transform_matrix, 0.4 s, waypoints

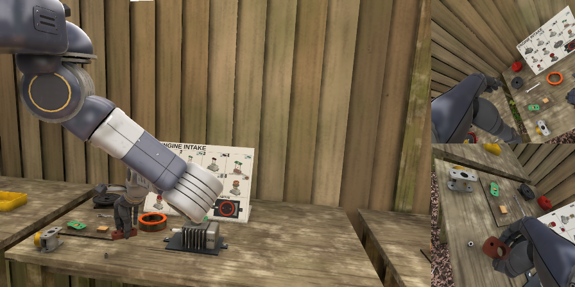R 436 -157 73, 0 0 -100, 73 68 0, 31, tips 15 21 125, 21 68 125, 4 68 125, -13 67 122, -28 65 109. L 428 30 522, 0 0 -100, -100 0 0, 96, tips 15 12 123, 21 -106 124, 4 -106 125, -13 -107 122, -28 -104 102. Base. Camera -464 -588 533, 97 17 -18, 18 -98 3
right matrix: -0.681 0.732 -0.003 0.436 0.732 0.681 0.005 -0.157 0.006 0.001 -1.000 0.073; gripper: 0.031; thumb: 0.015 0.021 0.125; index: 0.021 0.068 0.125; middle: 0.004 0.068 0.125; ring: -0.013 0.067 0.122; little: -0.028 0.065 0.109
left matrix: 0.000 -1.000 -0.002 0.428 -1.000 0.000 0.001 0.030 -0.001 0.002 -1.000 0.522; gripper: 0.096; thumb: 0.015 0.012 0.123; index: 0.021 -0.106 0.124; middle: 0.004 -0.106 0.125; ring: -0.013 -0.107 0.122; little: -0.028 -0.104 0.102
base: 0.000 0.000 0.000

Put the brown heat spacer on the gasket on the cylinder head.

right matrix: -0.473 0.881 -0.005 0.485 0.881 0.473 -0.002 -0.229 0.001 -0.006 -1.000 0.179; gripper: 0.017; thumb: 0.013 0.037 0.122; index: 0.021 0.060 0.123; middle: 0.004 0.065 0.124; ring: -0.012 0.064 0.121; little: -0.028 0.066 0.109
left matrix: 0.000 -1.000 -0.002 0.427 -1.000 0.000 0.001 0.029 -0.001 0.002 -1.000 0.522
